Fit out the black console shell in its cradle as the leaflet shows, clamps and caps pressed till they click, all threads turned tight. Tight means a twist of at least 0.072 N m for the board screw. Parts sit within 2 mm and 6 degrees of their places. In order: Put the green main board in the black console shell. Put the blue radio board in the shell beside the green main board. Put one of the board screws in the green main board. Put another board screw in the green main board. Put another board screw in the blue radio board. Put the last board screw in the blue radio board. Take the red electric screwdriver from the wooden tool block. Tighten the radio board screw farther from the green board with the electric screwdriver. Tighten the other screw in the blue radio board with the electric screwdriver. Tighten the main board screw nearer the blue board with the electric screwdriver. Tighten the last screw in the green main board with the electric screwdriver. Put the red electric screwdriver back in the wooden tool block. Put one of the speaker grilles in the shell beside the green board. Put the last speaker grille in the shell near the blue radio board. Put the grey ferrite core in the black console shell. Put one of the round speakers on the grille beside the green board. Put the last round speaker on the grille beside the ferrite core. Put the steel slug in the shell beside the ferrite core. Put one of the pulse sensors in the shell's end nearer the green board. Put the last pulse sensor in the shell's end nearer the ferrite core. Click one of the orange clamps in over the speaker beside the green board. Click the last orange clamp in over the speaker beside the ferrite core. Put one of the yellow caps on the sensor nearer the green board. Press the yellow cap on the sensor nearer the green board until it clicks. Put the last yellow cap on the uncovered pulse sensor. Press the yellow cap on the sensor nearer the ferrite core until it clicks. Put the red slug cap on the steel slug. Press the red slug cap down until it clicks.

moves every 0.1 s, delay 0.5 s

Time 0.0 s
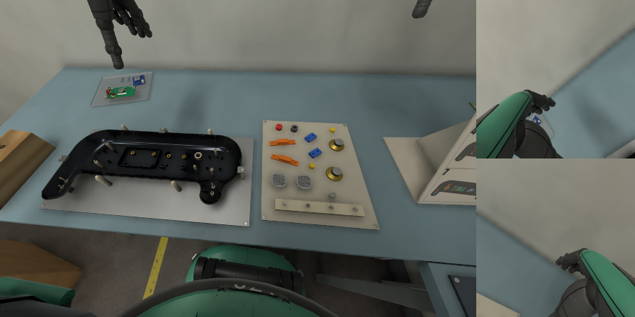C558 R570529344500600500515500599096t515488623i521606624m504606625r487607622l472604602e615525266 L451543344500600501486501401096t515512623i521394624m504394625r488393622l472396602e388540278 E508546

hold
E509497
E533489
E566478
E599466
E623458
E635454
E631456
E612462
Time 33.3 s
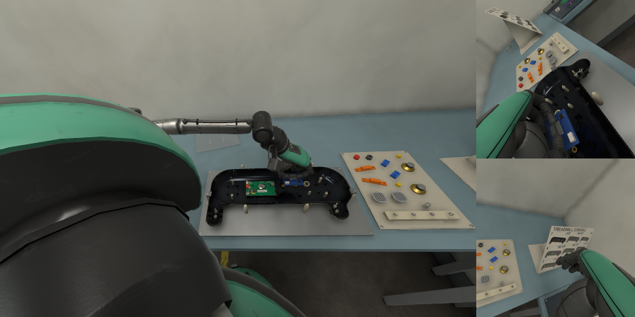C548 R633535286499600500573501568096t515488623i521606624m504606625r487607622l472604602e613528195 L540618333499600500400499502008t518470607i518438608m506455563r490457556l478458551e432562334 E547544

L499506502498500501500
L498511502496499501500
L499508501
hold
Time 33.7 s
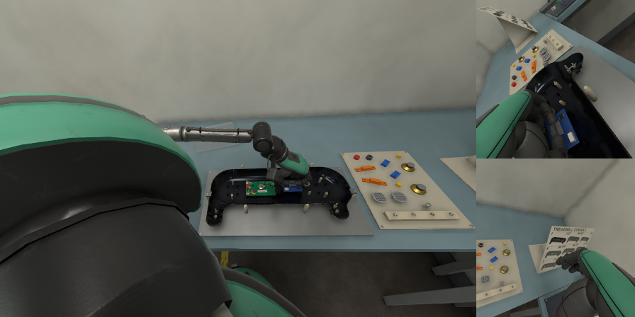C548 R633535286499600500573501568096t515488623i521606624m504606625r487607622l472604602e613528195 L540624332500600500400500503008t518470607i518438608m506455563r490457556l478458551e433564333 E547544

hold
hold
L500501500500501500500
L500502499
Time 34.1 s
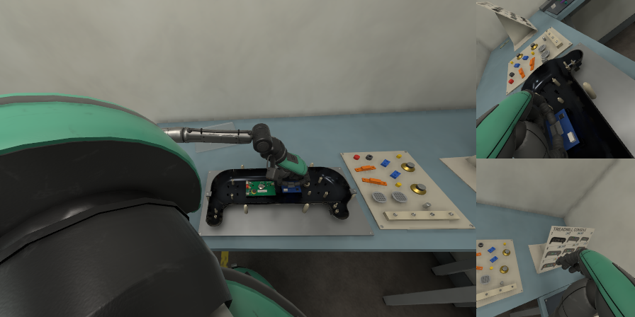C548 R633535286499600500573501568096t515488623i521606624m504606625r487607622l472604602e613528195 L539627333499600496400499502008t518470607i518438608m506455563r490457556l478458551e433565332 E547544

L500504499500501500500
L500505499
L500503500
hold
hold
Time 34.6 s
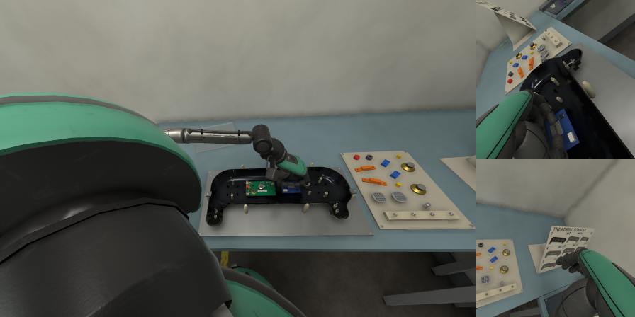C548 R633535286499600500573501568096t515488623i521606624m504606625r487607622l472604602e613528195 L540627333499600496400499503008t518470607i518438608m506455563r490457556l478458551e433565333 E547544

hold
Ri499500500m500493500r500499500
Ri497500500m500467494r500480501l501492504
Ri495500500m501444473r501448487l503463506
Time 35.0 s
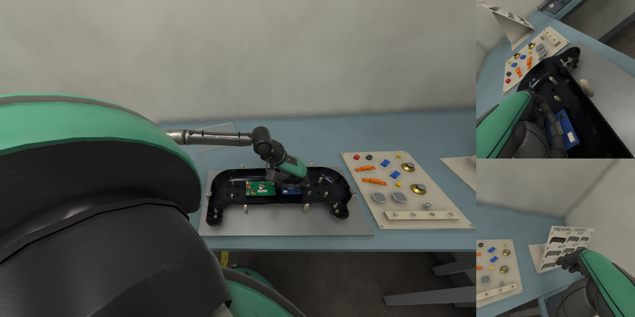C548 R633535286499600500573501568096t515488623i521606624m504606625r487607622l472604602e613528195 L540629333499600496400499503008t518470607i518438608m506455563r490457556l478458551e433566332 E547544

Ri495500500m502448456r502437457l507439486
Rm501471460r502457447l507445457
Rm501491478r502484459l505472453
Rm501498493r501498486
Rm501499494r500500498l500501493
Rm500500495r500500498l500500498
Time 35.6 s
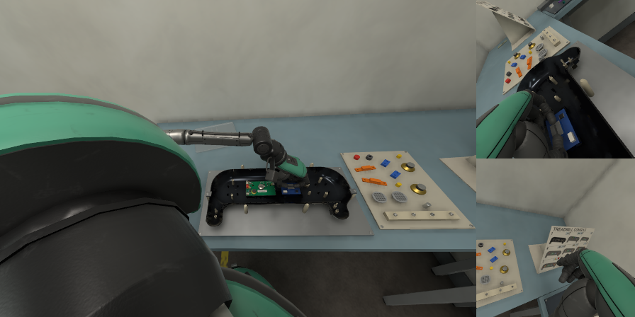C548 R633535286499600500573501568075t515488623i517605624m505552601r488556608l474567608e613528195 L540629333499600496400499503008t518470607i518438608m506455563r490457556l478458551e433566332 E547544

Rr500500498l500500498
R498501501502500502500r500500498l500500498
R496504504504501505500r500500498
R493506507507501509500
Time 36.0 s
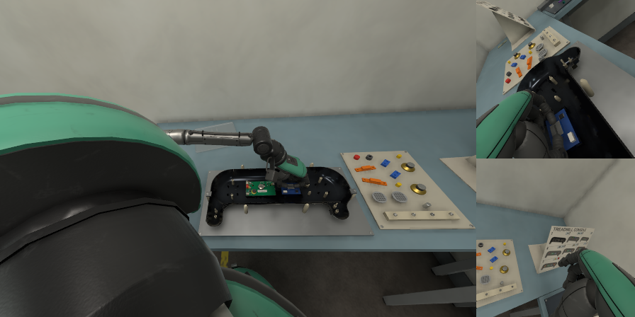C548 R633535286499600500573501568072t515488623i515605624m506543579r490539569l479539562e613528195 L540629333499600496400499503008t518470607i518438608m506455563r490457556l478458551e433566332 E547544

R489507509510502514500e501506493
R485508511513503518500e501507491
R482507512515505523500e501511489
R480504513517507528500e500513487
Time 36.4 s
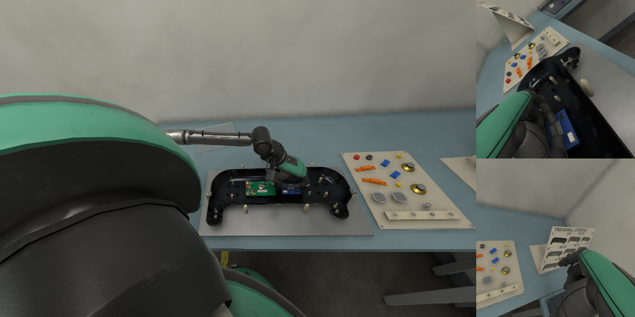C548 R633535287497600502573501568072t515488623i515605624m506544574r490540567l479539560e614528195 L540629333499600496400499503008t518470607i518438608m506455563r490457556l478458551e433566332 E547544

R479500513519508534500e500515486
R479493512520510539500e499515484
R482488510520513545500e498517481
R488479507520515550500e496516477
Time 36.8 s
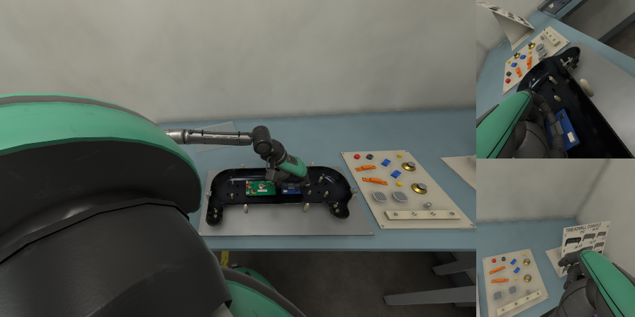C548 R626538292476595518575507566072t515488623i515605624m506544574r490540566l479539560e614531192 L539628333499600496400499503008t518470607i518438608m506455563r490457556l478458551e433566332 E547544

R498474502519517556500e495517476
R510469497518518561500e494516475
R523469492516519565500e493514475 Lt499494497
R537471486515519569500e492511474
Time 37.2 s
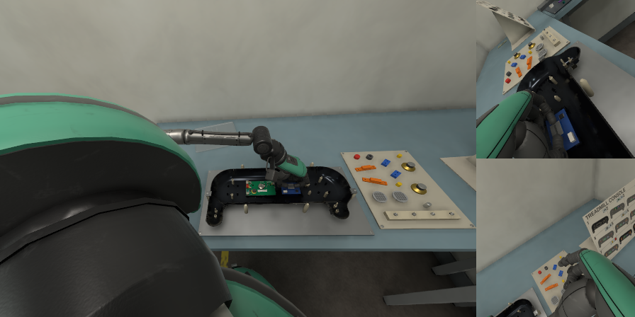C548 R616536299438562548575529560072t515488623i515605624m506544574r490540566l479539560e614537187 L540629333499600496400499503008t518470607i518438608m506455563r490457556l478458551e433566332 E547544

R551478479515520572500
R562491473515520574500
R569504467516520575500
R571520461517521576500
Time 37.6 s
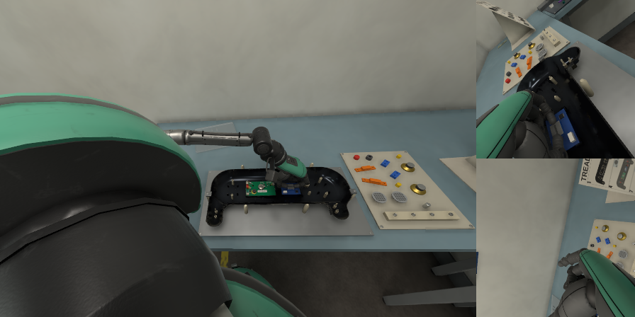C548 R616521300434485574548567556072t515488623i515605624m506544574r490540566l479539560e612544177 L540629333499600496400499503008t518470607i518438608m506455563r490457556l478458551e433566332 E547544

R568536456517522575500
R560550453518523573500
R550561450518525570500
R536571448518527567500
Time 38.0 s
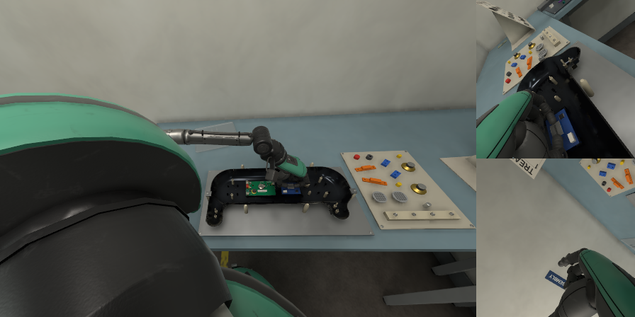C548 R642512291509432573485571568072t515488623i515605624m506544574r490540566l479539560e608547166 L540629333499600496400499503008t517470607i518438608m506455563r490457556l478458551e433566332 E547544

R521574448517527562500
R509572449516526556500
R502566447515528550500
R496559446515530545500
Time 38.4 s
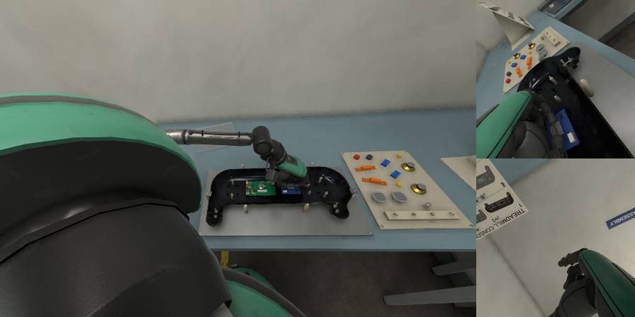C548 R673531270588476540462513591072t515488623i515605624m506544574r490540566l479539560e603546155 L540629333499600496400499503008t517470607i518438608m506455563r490457556l478458551e433566332 E547544

R491551447514531540500e489480487
R488544449513531536500e488486487
R486537452512531531500
R485530456510530526500
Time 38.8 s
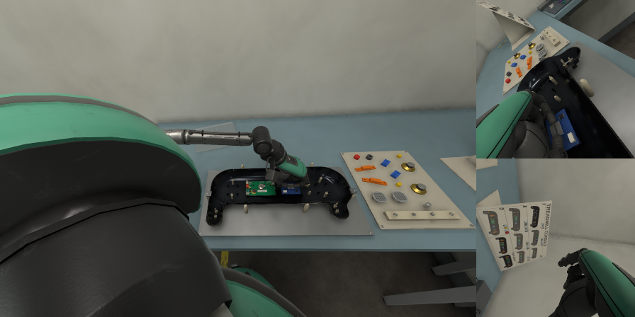C548 R681569243580560505517470594072t515488623i515605624m506544574r490540566l479539560e596538145 L540629333499600496400499503008t517470607i518438608m506455563r490457556l478458551e433566332 E547544

R484527461508527522500
R486520468507523518500
R488515474505520515500
R491510479504516511500
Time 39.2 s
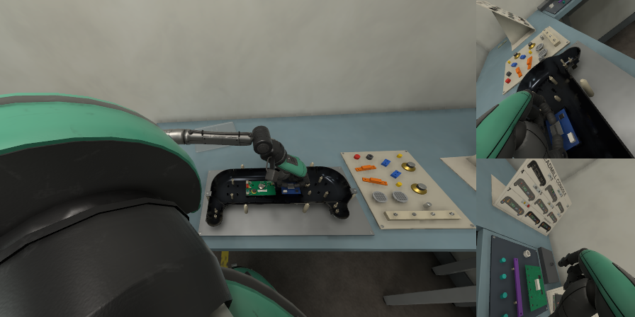C548 R675590220536593495571476566072t515488623i515605624m506544574r490540566l479539560e591530140 L540629333499600496400499503008t517470607i518438608m506455563r490457556l478458551e433566332 E547544

R493507485502511507500e496499497
R496503492501506504500
R498501498
hold
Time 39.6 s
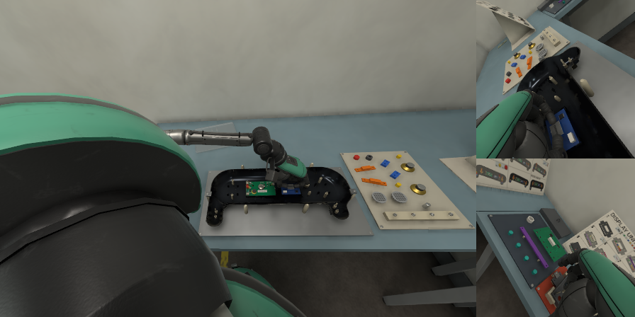C548 R668599207510599497593492537072t515488623i515605624m506544574r490540566l479539560e588526138 L540629333499600496400499503008t517470607i518438608m506455563r490457556l478458551e433566332 E547544

hold
hold
hold
hold
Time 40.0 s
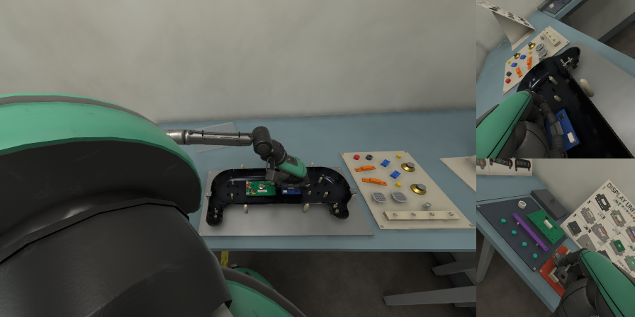C548 R665602202500600500597500523072t515488623i515605624m506544574r490540566l479539560e586525136 L540629333499600496400499503008t517470607i518438608m506455563r490457556l478458551e433566332 E547544

Lt499495497i501507496
Lt500498499i500502499
Lt500501500i500499500
Lt500502500i500499500
Lt500503500i500498500
Lt500503500i500497500
Lt500504500i500494500m500501502r500501502l500501501
Lt500502500i499496500m500501506r500502504l500501504
Lm500502507r500501503l500502506
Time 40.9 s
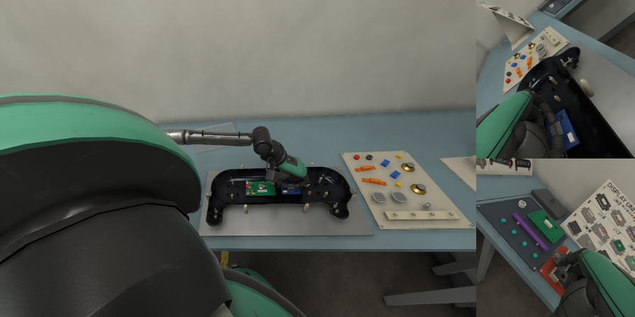C548 R665602202500600500597500523072t515488623i515605624m506544574r490540566l479539560e586525136 L540629333499600496400499503009t517471607i518437608m506455563r490457556l478458551e433566332 E547544

Li499500499m500501507r500501506
Lm500500506l500500502
L500499500r500500504l501500502
L500497500r500500502
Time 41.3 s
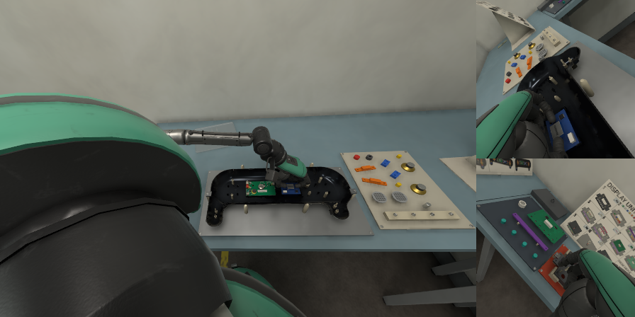C548 R665602202500600500597500523072t515488623i515605624m506544574r490540566l479539560e586525136 L540629333499600496400499503016t517475607i518432609m506456565r490458558l478459552e433566332 E547544

L500495500r500500502
L500491500l500500502
L500480500r500500502
L498468501
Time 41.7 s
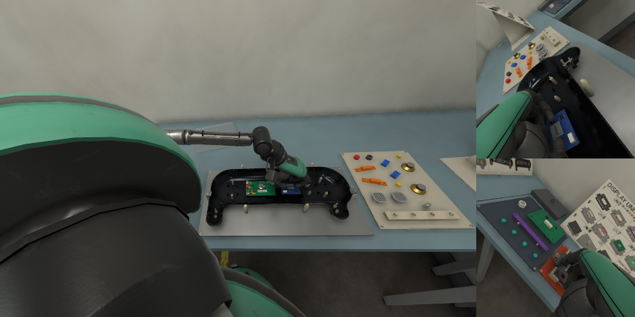C548 R665602202500600500597500523072t515488623i515605624m506544574r490540566l479539560e586525136 L540629333499600496400499503015t517475607i517432608m506457573r490459563l478460556e433566332 E547544

L493459504500502500500
L485456509500504500500l501501500
L474462516500506500500
L465470521500508500500
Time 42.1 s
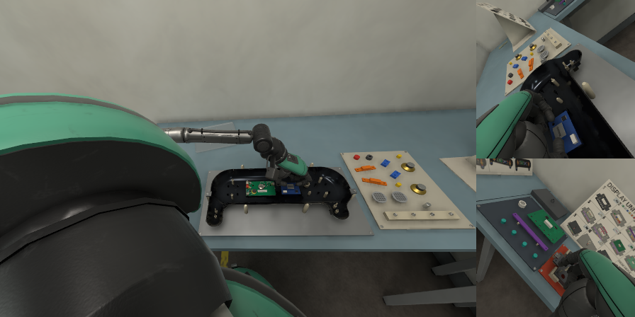C548 R665602202500600500597500523072t515488623i515605624m506544574r490540566l479539560e586525136 L540624333499600496400499503015t517475607i517432608m506457574r490459565l478460559e433564333 E547544

L461476523500510500500
L460478525500511500500
L459477526500510500500
L459477526500510500500e485463483
